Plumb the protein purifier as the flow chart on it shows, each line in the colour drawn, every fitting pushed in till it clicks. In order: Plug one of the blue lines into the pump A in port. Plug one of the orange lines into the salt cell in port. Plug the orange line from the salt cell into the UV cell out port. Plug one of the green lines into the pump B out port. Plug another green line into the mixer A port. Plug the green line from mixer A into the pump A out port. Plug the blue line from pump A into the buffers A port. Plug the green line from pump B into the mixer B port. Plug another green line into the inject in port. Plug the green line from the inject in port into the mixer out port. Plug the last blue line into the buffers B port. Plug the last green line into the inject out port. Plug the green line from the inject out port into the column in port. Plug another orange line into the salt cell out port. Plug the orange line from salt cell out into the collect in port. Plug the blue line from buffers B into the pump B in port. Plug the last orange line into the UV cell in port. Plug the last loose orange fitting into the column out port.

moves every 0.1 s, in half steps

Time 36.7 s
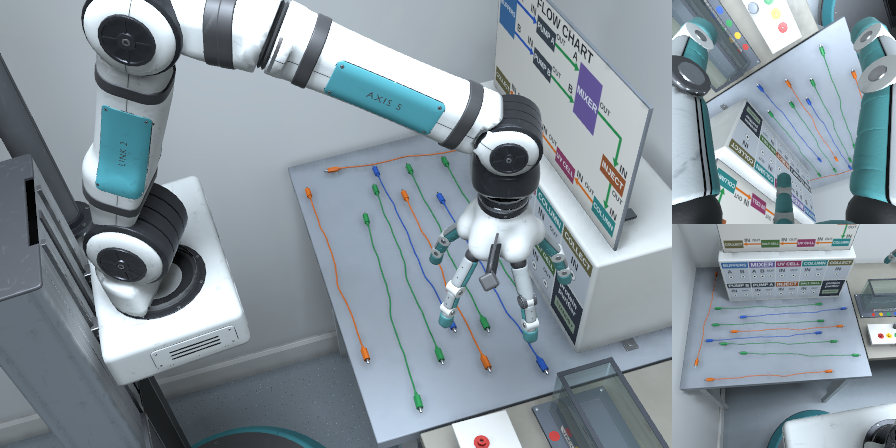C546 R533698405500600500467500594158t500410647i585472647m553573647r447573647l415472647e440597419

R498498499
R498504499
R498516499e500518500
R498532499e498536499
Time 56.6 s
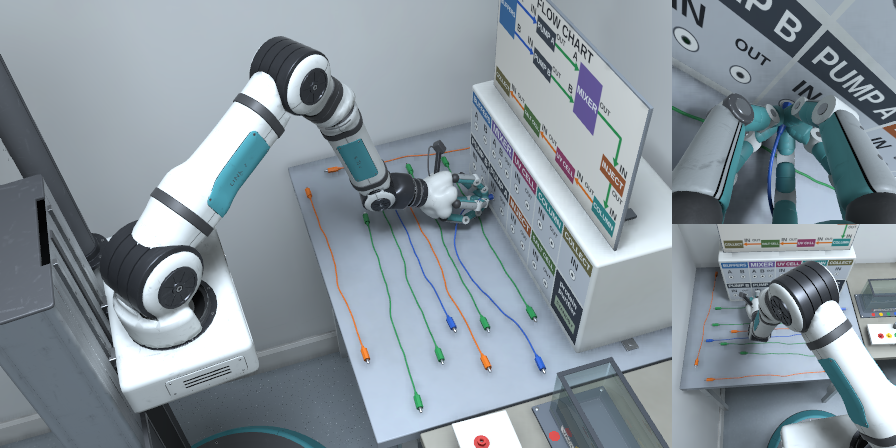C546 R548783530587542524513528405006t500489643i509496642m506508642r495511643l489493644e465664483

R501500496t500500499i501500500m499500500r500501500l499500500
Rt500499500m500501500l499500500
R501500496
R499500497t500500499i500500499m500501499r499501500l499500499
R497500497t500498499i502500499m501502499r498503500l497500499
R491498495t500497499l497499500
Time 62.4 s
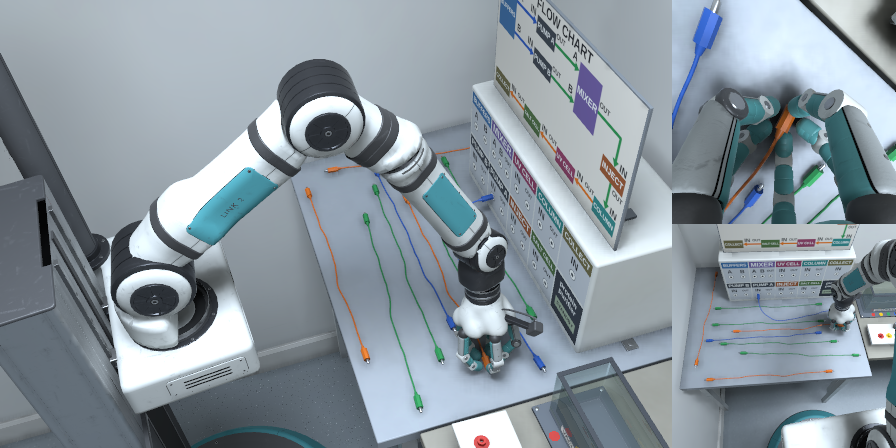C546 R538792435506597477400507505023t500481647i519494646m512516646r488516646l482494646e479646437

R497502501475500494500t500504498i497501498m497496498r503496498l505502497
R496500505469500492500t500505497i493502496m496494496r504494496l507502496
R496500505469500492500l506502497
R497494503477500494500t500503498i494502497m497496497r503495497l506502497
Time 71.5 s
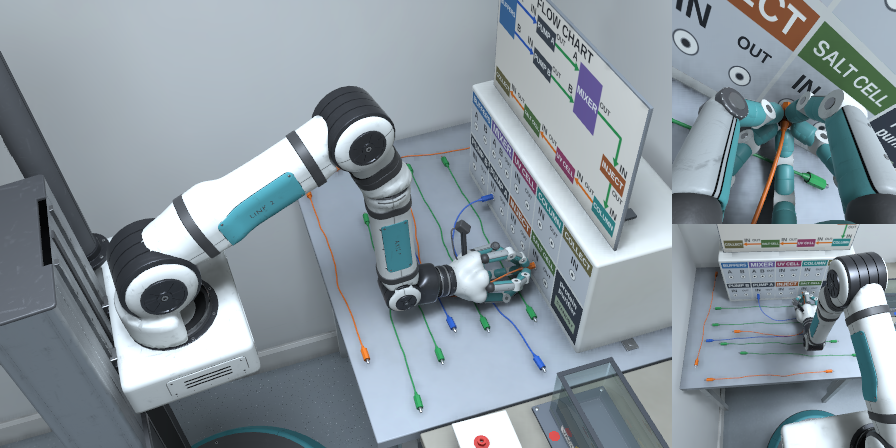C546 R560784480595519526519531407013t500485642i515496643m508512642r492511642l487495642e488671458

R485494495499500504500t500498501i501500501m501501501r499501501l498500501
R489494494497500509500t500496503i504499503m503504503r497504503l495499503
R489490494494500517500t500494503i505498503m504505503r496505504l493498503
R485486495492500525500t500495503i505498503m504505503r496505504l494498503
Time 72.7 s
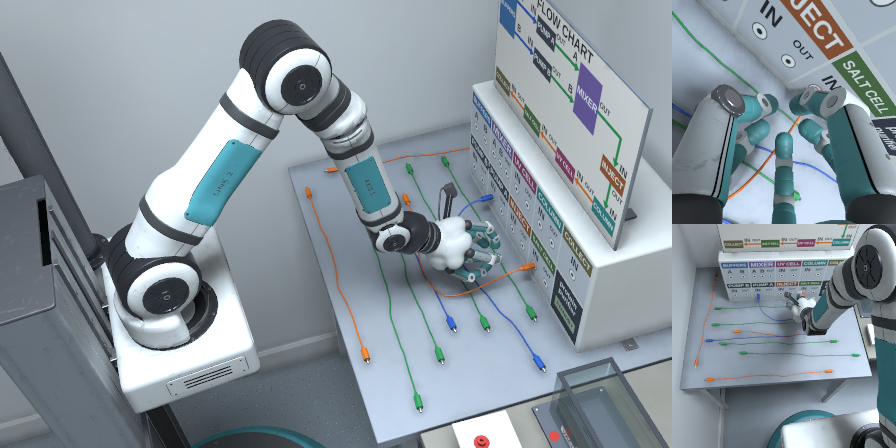C546 R543774485573564525521513403029t500478646i521494646m513518647r487518646l479493647e467638453

R454468537479474512500
R457470541481472513500
R461476546482470511500
R467484550482470509500
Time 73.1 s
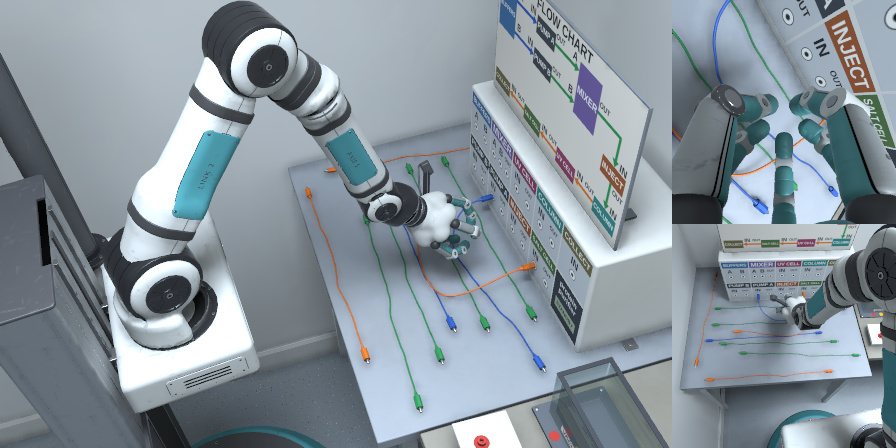C546 R533769495561574528541501409029t500478646i521494646m513518647r487518646l479493647e457631453

R471490556484470509500
R476494559484470509500
R480494561484468509500
R480496561486468510500t500501500i499500500m499499500r501499500l502500500
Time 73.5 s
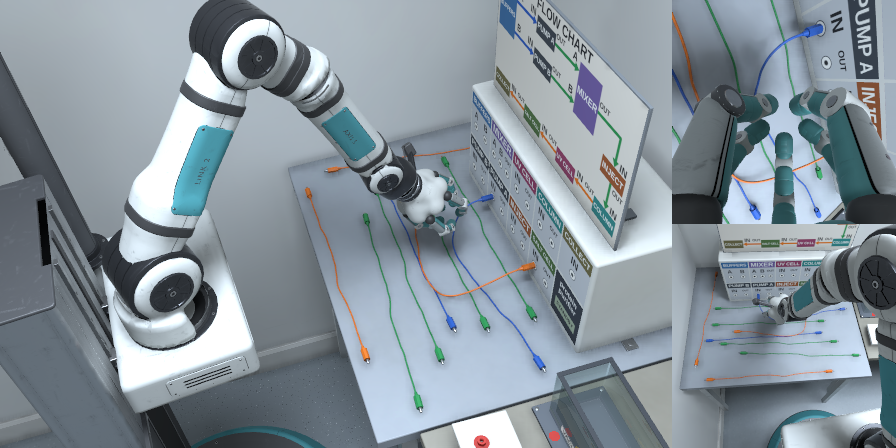C546 R527768508549581531561494421029t500478646i521494646m513518647r487518646l479493647e454630456

R479500558486468510500t500502499i497501499m498497499r502497499l503501499
R477502556485468512500t500508496i488504494m493490494r507490494l512504494
R475506551485468512500t500501500i499500500m499500500r500499500l501500500
R474510546486470510500t500504498i494502497m496494497r504495497l507502497
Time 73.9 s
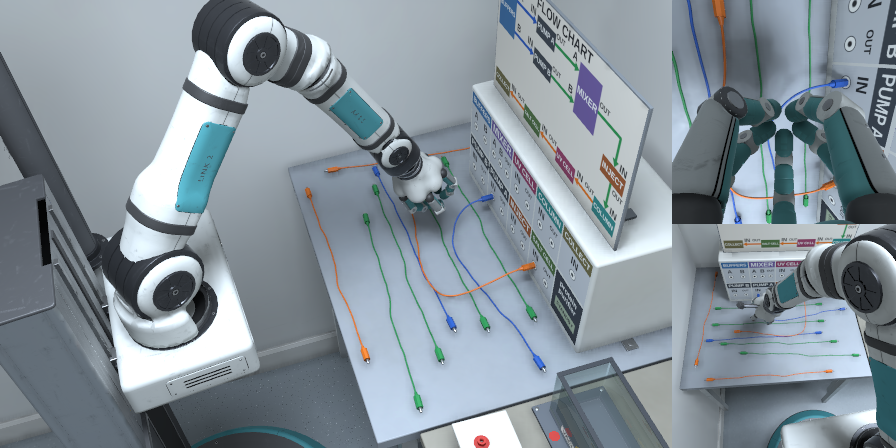C546 R522769520534589531579491439016t500483644i514496643m509512644r491512643l486495644e454632460

R473516544488470511500t500496502i505498503m503504503r497504503l495498503
R474518540490468511500t500500501i499500500m500499500r501500500l501500500
R473518537489468513500t500505498i493502496m496494496r504494496l507502496
R475518538489468513500t500499501i502499501m501502501r499502501l498500501
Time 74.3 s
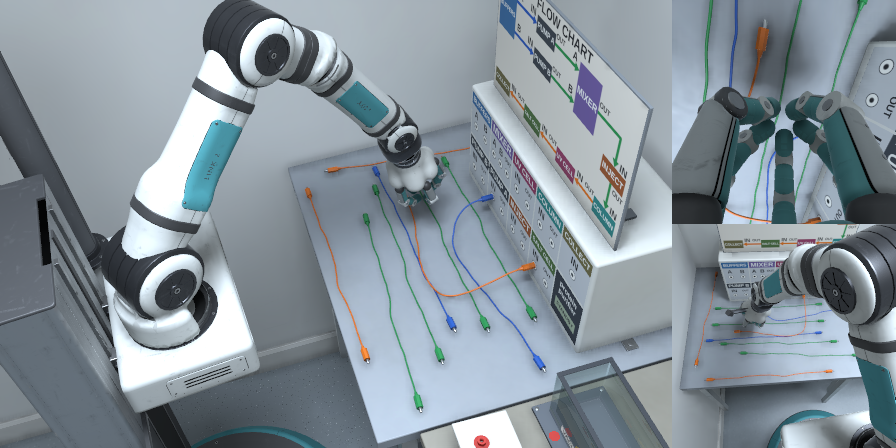C546 R516774530519594529592494460016t500482645i514495644m509512644r491512644l486495644e456637466

R479522533489468513500i505498502m503504502r497504502l495499502
R480524527491470514500i507498504r496506504
R485522518493472515500m502503502
R492522512494476513500r499501501
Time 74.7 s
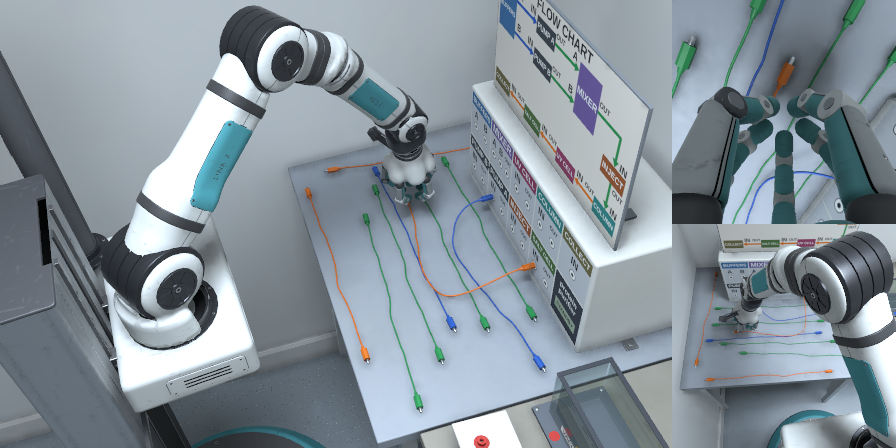C546 R511779536502597524598502483023t500480646i518494646m512515646r489516646l482494646e460644471

R497516503494482511500
R498510499497490508500
R501504498
R499500497500498500500
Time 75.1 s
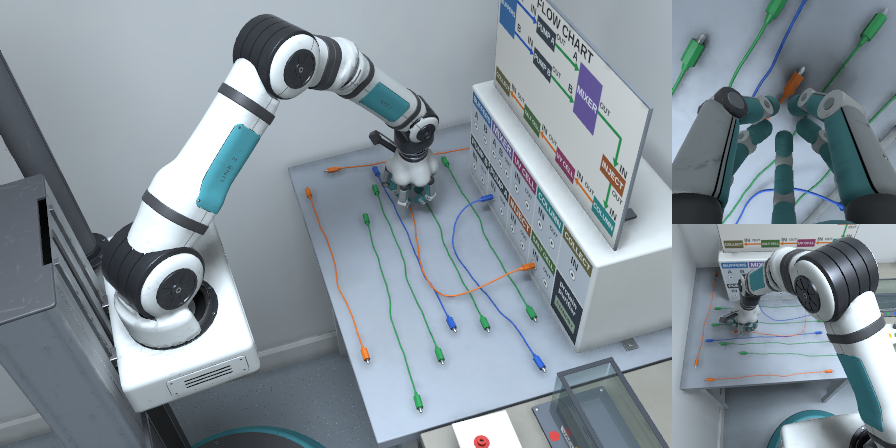C546 R511782537495597522599507491024t500480647i519494647m512516647r488516647l481494646e463648473

hold
hold
R495512515500498500500
R491526528
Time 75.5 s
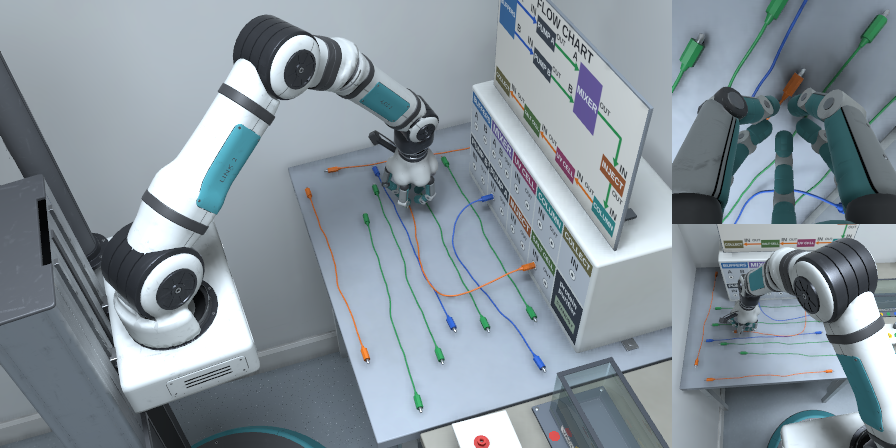C546 R511783538495598522599507493024t500480647i519494647m512516647r488516647l481494646e463650474

R491532527500498500500
R495526515
R496520505
R498514499
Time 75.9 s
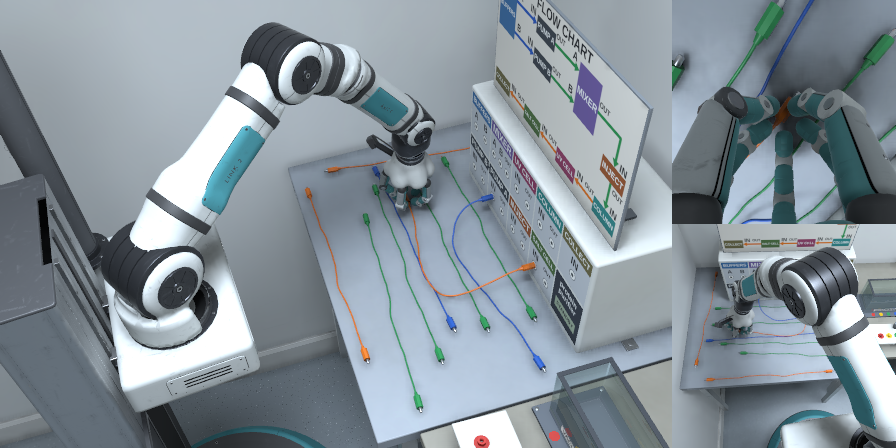C546 R509790543494598521600507494024t500480647i519494647m512516647r488516647l481494646e464655478

R501510498
R501508498
R497506501
R494506504
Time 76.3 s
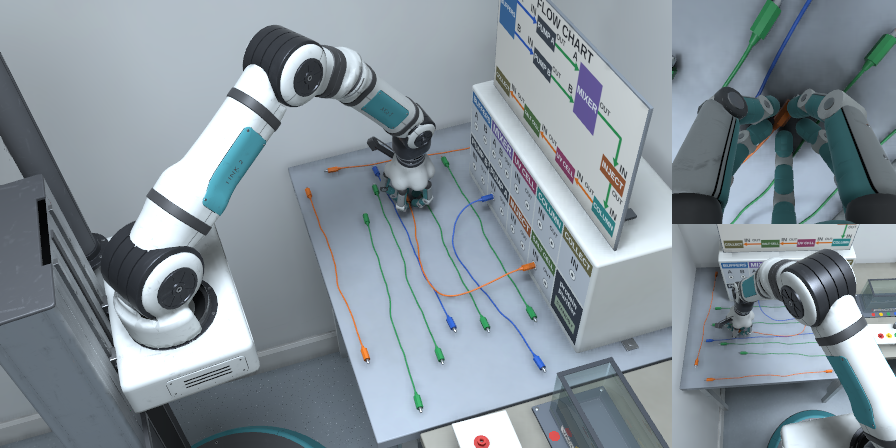C546 R510791543495597522600507493024t500480647i518494646m512516647r488516647l481494646e464656478

R494506506i502499501
R494504504502500501500t500502500i501500501m499498500r501499500l501500501
R496502499513500504500t500501499m499499499l501500500
R498502493525500506500t500504498i495501498m496495497r503495497l505501497
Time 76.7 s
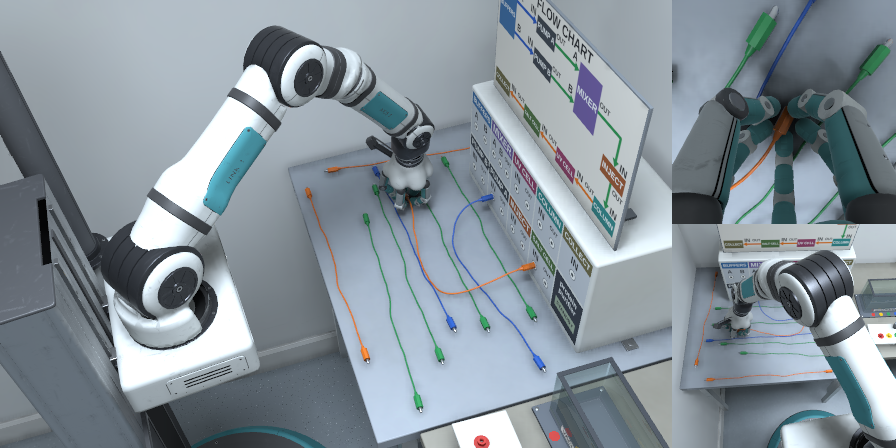C546 R509792545493596526599509494022t500481646i518495646m511515647r489515646l482494646e465656478

R499502491529500508500t500504498i493502497m495494496r504494497l506502497
R501500492529500508500t500504498r503495497
R501494492525500506500t500504498i493502496m497495497r503495497l506502497
R500490494518500504500t500501500i496501498m499498500r501498499l503501499
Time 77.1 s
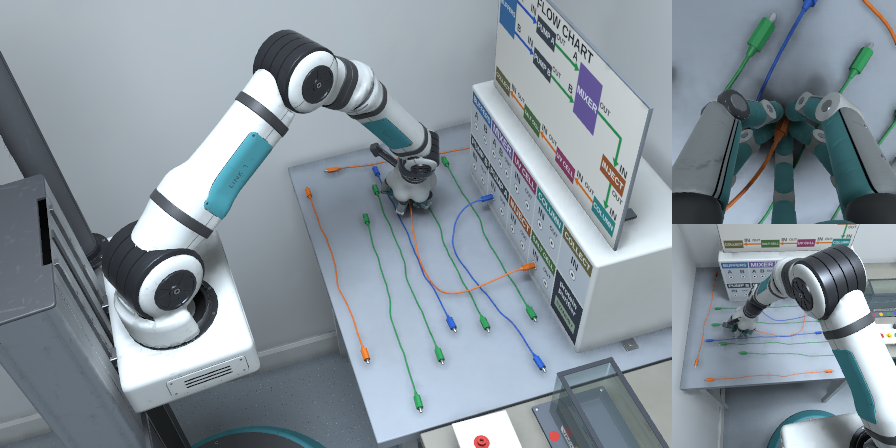C546 R509792544488589545599515496011t500485644i514495645m507510643r492511644l486495644e469656474

R501490496510500501500t500501500i496501498m498498499r502497499l503502498
R499490497i498501499m499500499r501499499l501501499
R499486497504500501500i499501499m499499499
R499480496508500503500
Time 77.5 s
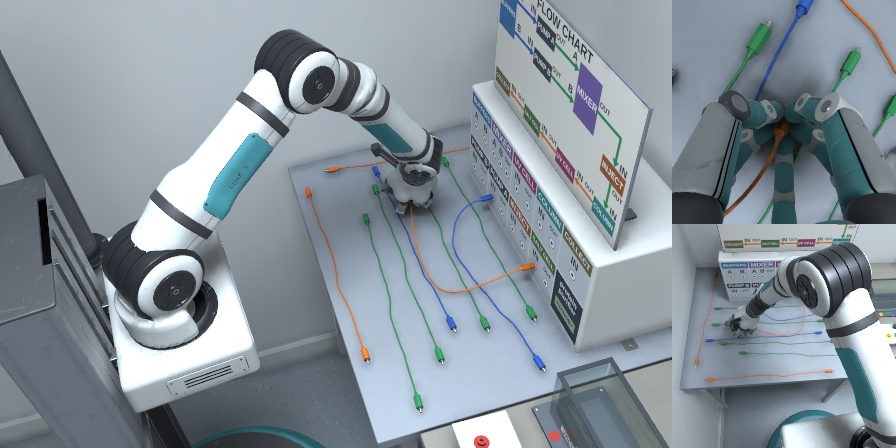C546 R509790544488586549599516497011t500485644i514496644m507510643r492511644l486495644e469655472

R500472494514500503500
R500466494516500503500
R501474496509500503500
R499490497504500501500
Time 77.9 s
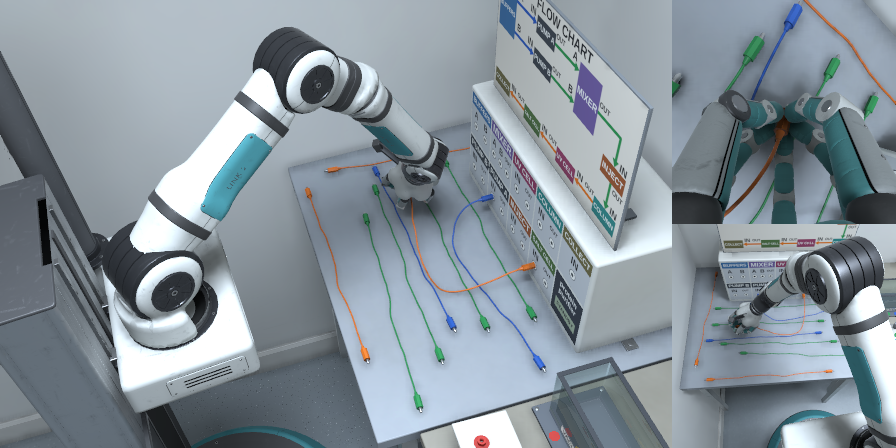C546 R509784544486581557598518498011t500485644i514496644m507510644r492511643l486495644e469652469

hold
R499498497
Ri499500500
hold
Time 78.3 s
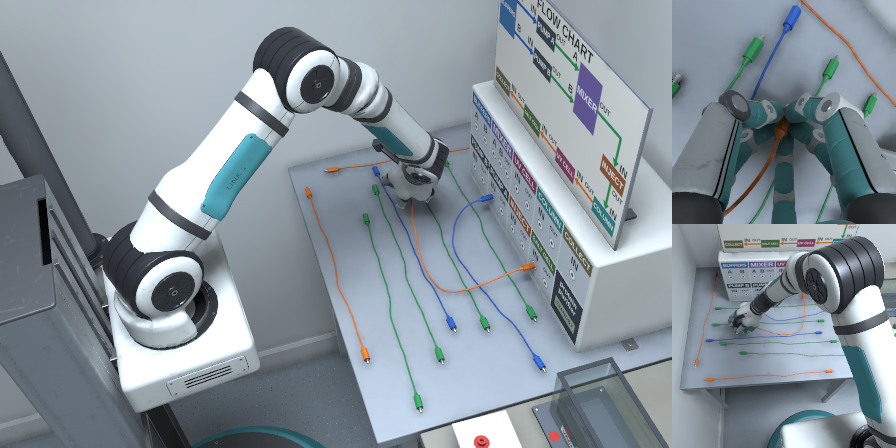C546 R509784544486581557598518498011t500485644i514496644m507510644r492511643l486495644e470652469

hold
R499496497i498501500m498498499r501498500l502501500
hold
Rt500502499i498501499
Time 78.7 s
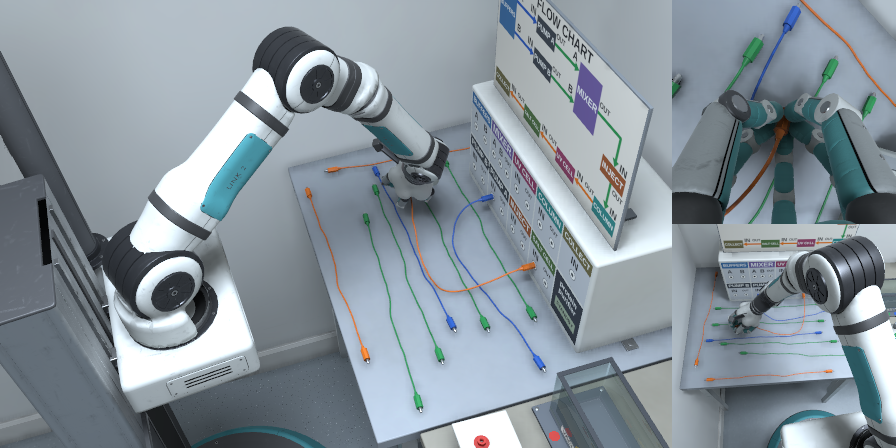C546 R509784544486581557598518498011t500485644i514496645m507510644r492511644l486495645e469652469

Rl503502499
hold
R499496497498502499500t500505497i493502496m495494495r505493495l508503495
R499492496497504497500t500510494i485504491m490488490r509487490l515505490
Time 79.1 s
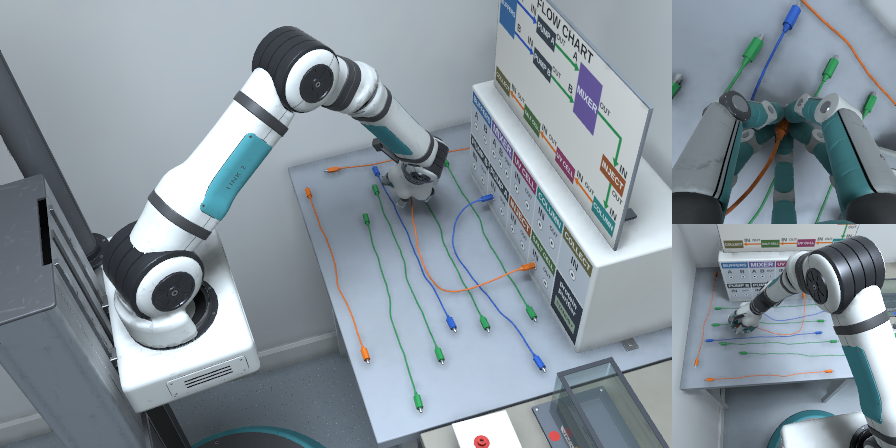C546 R509783544487581557598518497009t500486644i513496644m507510643r493510644l487496644e469652469

R501484490493510496500t500511494i484505490m489486489r510486489l516506489
R504478482488518492500t500511494r509487490
R511474474487524489500
R517474468485526489500
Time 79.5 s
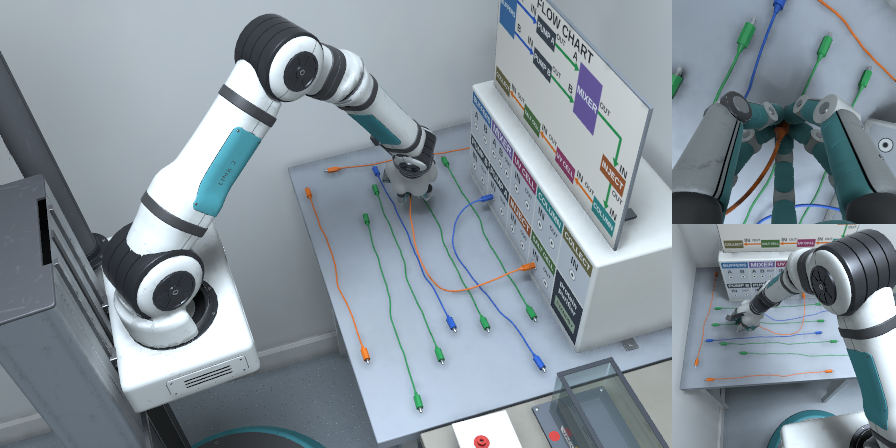C546 R512779539500586550598511482007t500487644i512496644m506509643r494509643l488496643e465645468

R523476461485530487500
R525476458488532485500t500512493i484505489m490486488r509486489l516506489
R525476456492532485500
R527476456495532484500t500514491i481506487m488484486r511484487l519507487
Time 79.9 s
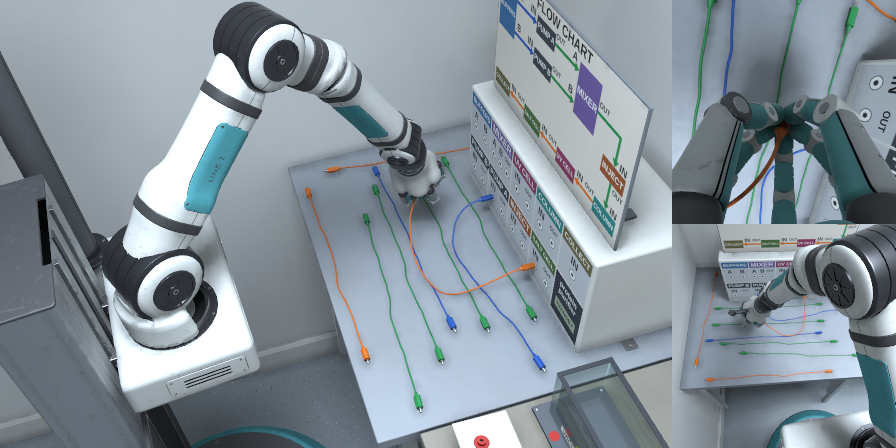C546 R518774530520589541591498459007t500487644i512496644m506509643r493509643l488496643e459638464

R528476454495532484500t500516489i479507484m487482483r513481484l521508484
R528478454499532485500i478507483m486481482r513480483l523509483
R526478454501534484500t500516489
R527478452502532482500t500514491i481506486m488483485r511483486l519507486
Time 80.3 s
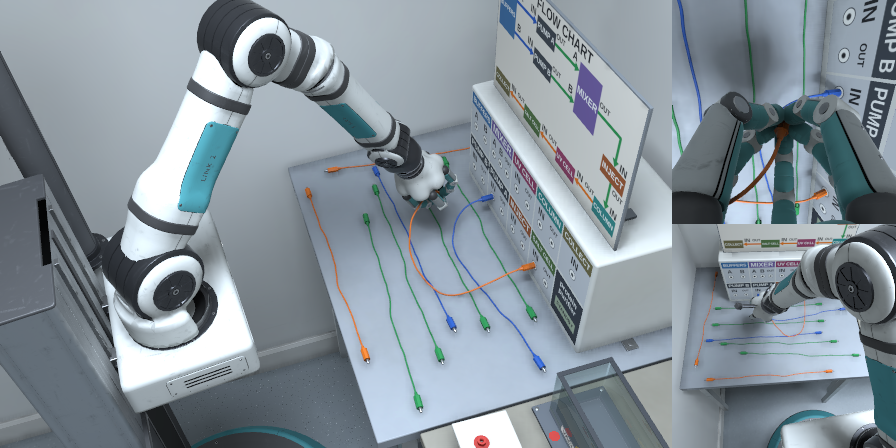C546 R525769521540586533577488437007t500488643i511496644m506509643r494509643l489496643e455633461

R527478452505530478500t500515490i479507485m487482483r512482484l521508484
R528480453509530480500t500514491i481506487m488483485r512483486l519507486
R528478454513530481500t500515490i479507485m487482484r512482485l521508485
R528478453513530481500t500510494i486504491m491487490r508487491l514506491
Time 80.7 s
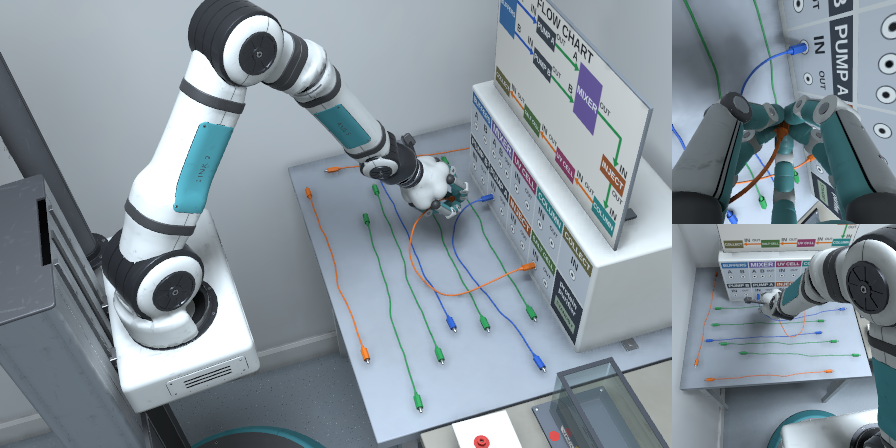C546 R532764511559576527559483421007t500488643i511496644m506509643r494509643l488496643e453631458

R528478453515528480500t500511493i485505490m490486489r509486490l515506490
R530480453517526480500t500513492i480507485m489484486r512484486l520507486
R528480454519526481500t500516490i477507482m487481483r514481483l523508483
R527480458519524481500t500510494i484505489m491487490r510487489l516505489
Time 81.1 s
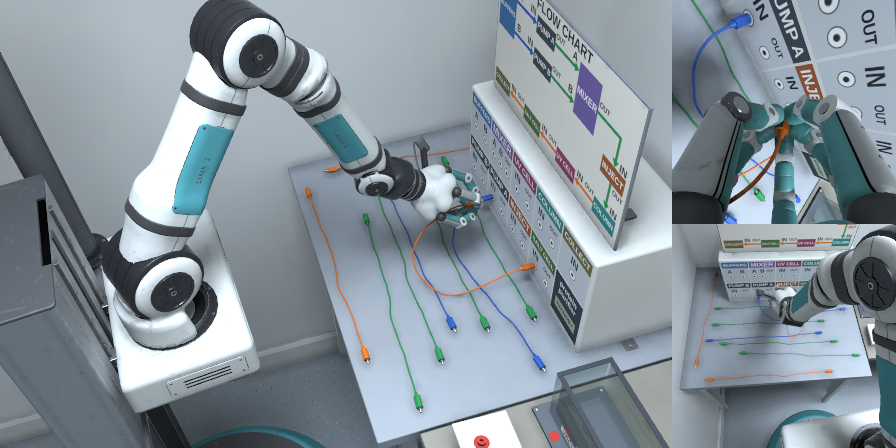C546 R539759501574563523540487409007t500488643i511496644m506509643r494509643l489496643e454630456

R527480458521522480500t500512492i481506486m489485487r511484487l518506487
R527480458525520481500t500511494i482506488m490486489r510486489l517506489
R525484462527518482500t500513492i481506486m489484487r511484487l518507487
R527486469527516482500t500511494i482506488m490486489r510486489l517506489
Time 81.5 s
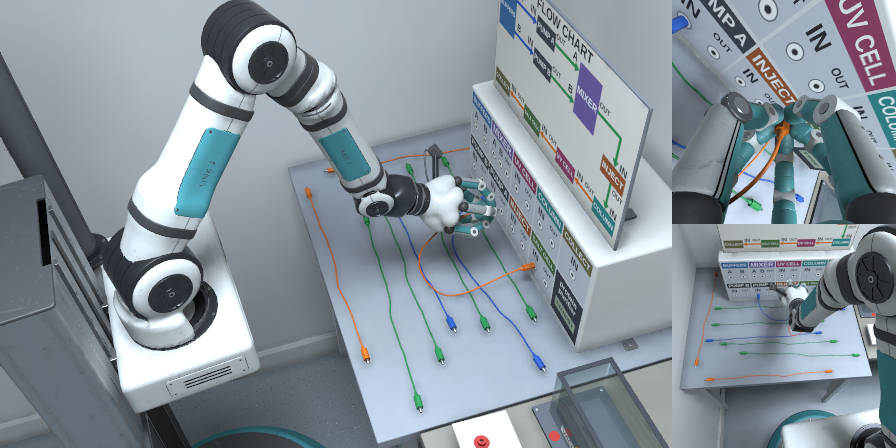C546 R546755493585548522525501403007t500487644i512496644m506509643r494509643l488496643e457632455

R526492479529512482500t500513492i481506486m489484487r511484487l519507487
R527496490531510483500t500512493i482506488m490486489r510486489l517506488
R524500497530506485500t500511494i483505489m490487490l516506490
R523502501528504486500
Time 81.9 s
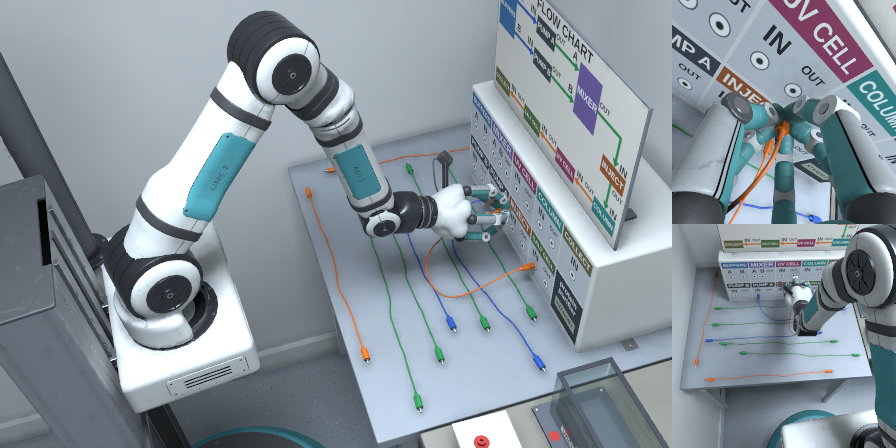C546 R551755492591534525520518404007t500487644i512496644m506509643r494509643l488496644e464638457

R518502502523502489500l516506489
R510500501517502493500m490486489l517506489
R504498499509500497500t500512493
hold
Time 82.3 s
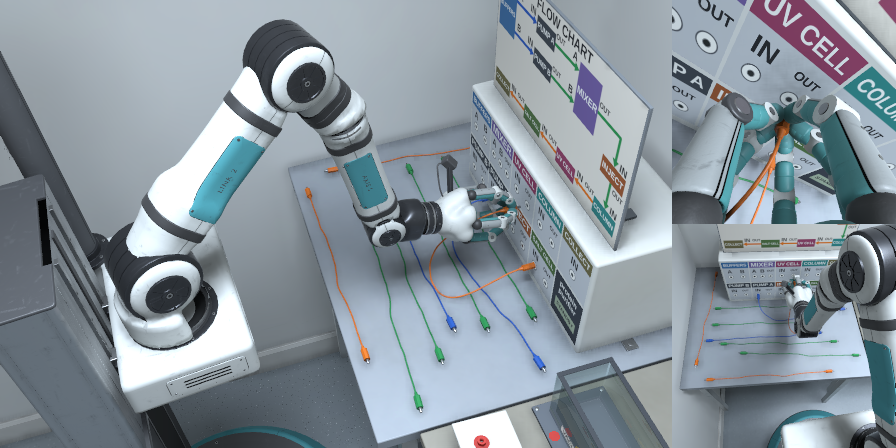C546 R554755492593525528520530407007t500487644i512496644m506509643r494509643l488496644e469642458

hold
hold
R509500499501498498500
R516500501501498496500
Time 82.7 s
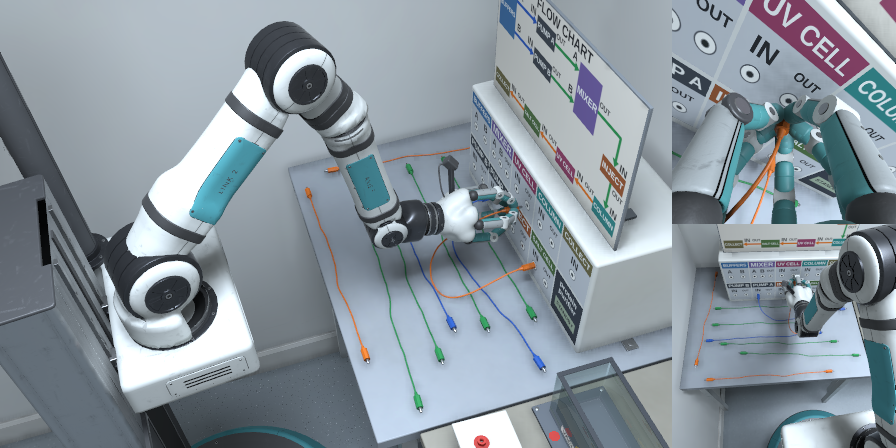C546 R556755493593524529521530407007t500487644i512496644m506509643r494509643l488496644e469643458

R516500501
R513498500
R509498499
R506498500
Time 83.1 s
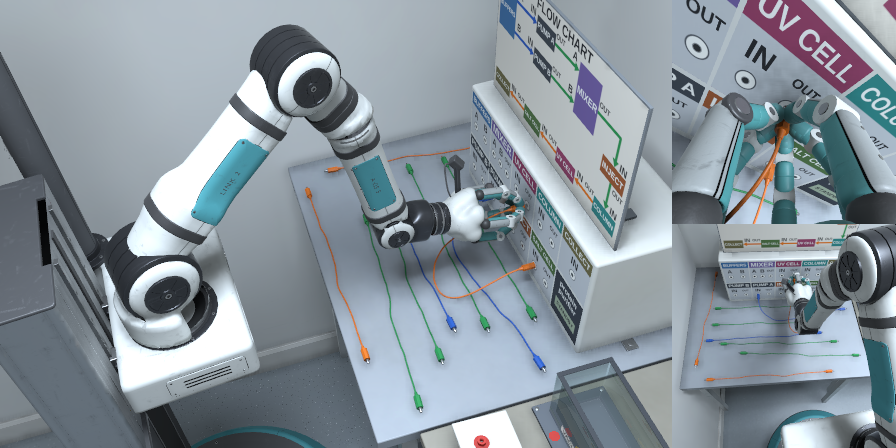C546 R558755493593523529522530407007t500487644i512496644m506509643r494509643l488496644e471644458

R506498500t500514492i480507486m488484487r511483487l519507487
Rt500516490i477508483m487482484r513481484l522508484
Rt500518488i475508480m485479481r515479481l525508481
hold
Rt500521485i471509476m483476477r517476476l529510476
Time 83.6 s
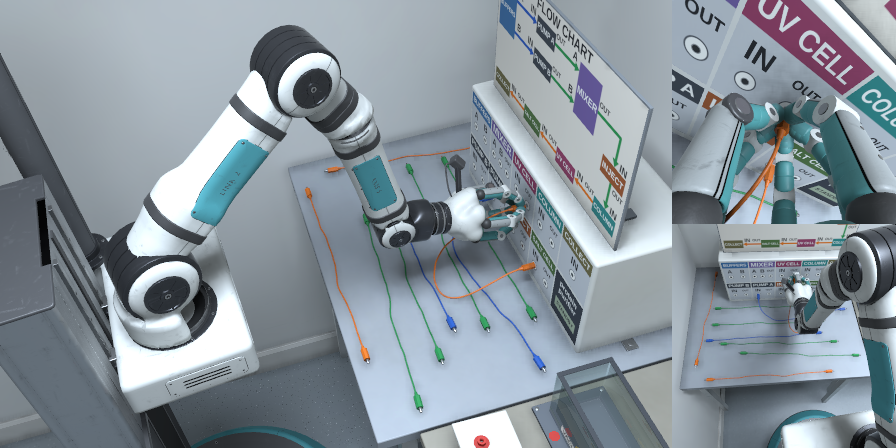C546 R559755493593523529522530407006t500488644i511496644m506508643r494509643l489496644e471645458

R503498499501500498500t500525480i466511468m480472469r520472469l534512468
R504500499502502494500t500526479i465511467m479471468r521471467l534512467
R504500499504502493500
R506500500504502495500
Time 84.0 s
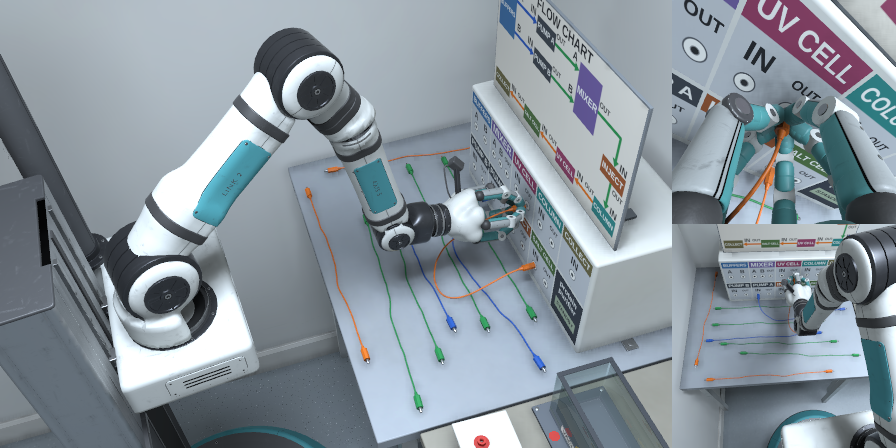C546 R559755494594519529522531407006t500488644i511497644m505509643r494509643l489496643e472646459

R510500501
R512500502
R514500503
R516500503
